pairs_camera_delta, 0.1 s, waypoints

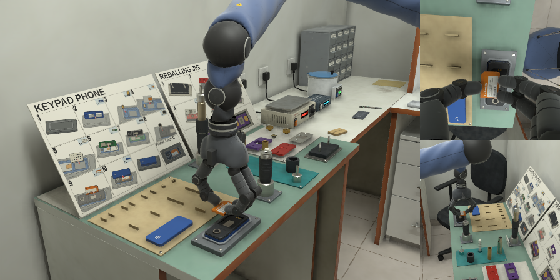R 33 150 909, 3 93 35, 80 19 -57, 26, tips 0 -26 159, 15 23 160, -15 23 160. Camera 508, -3 -94 -35

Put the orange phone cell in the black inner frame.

position x=+15 y=+24 z=-2 rotation rx=-0.3 ry=+0.1 rz=-0.4 grip=-15 thumb thumb_x=+0 thumb_y=+3 thumb_z=-1 index index_x=+0 index_y=-2 index_z=-1 middle middle_x=+0 middle_y=-2 middle_z=+0
